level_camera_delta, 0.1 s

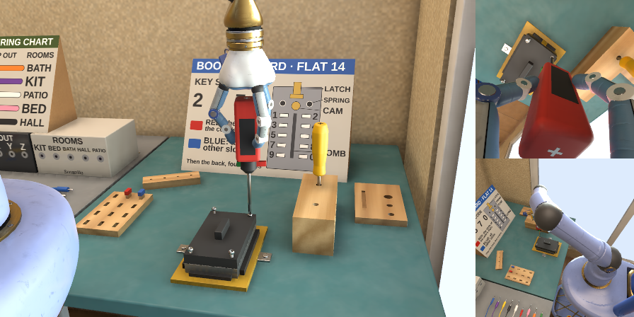R 11 239 723, 2 100 1, 99 -1 -11, 42, tips 0 -29 145, 27 16 146, -22 14 145. Base. Camera 1197, -1 36 93, 100 4 0

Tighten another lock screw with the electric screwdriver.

R500497500500498500485t500528486i461479475m532480478
